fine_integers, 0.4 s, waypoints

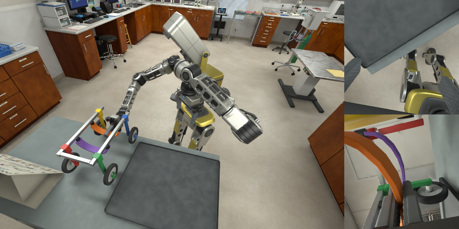R 618 -21 153, 71 70 0, 1 -1 -100, 6. L 267 240 388, 0 0 -100, 0 -100 0, 110. Base. Camera 616 678 883, -39 -63 -67, -87 50 5
61799,-2137,15272,-14822,6098,-6265,629,26721,24035,38770,31404,27,-10,11000,0,0,0

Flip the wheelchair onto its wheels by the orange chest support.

61703,-2126,12466,-14669,6030,-6317,0,26636,24034,38795,31405,26,5,11000,-1,1,-2
